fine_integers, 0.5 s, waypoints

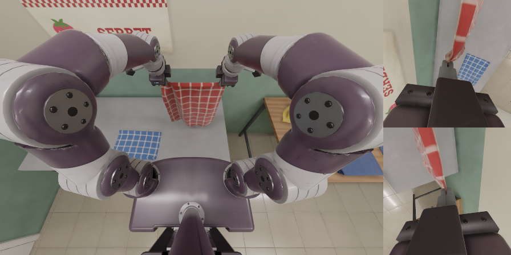R 445 -137 1323, 43 0 -90, 90 -1 43, 3. L 449 123 1324, 42 -1 -91, -91 1 -42, 3. Base. Head 0 62. Camera 6 0 1728, 47 0 -88, 0 -100 0
44544,-13716,132278,19883,19658,4448,287,44872,12345,132360,-19707,19903,-4432,250,0,0,0,9,10834

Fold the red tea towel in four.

44488,-13712,132295,19881,19654,4451,535,44835,12347,132307,-19703,19905,-4434,3,4,-70,-1,64,10808
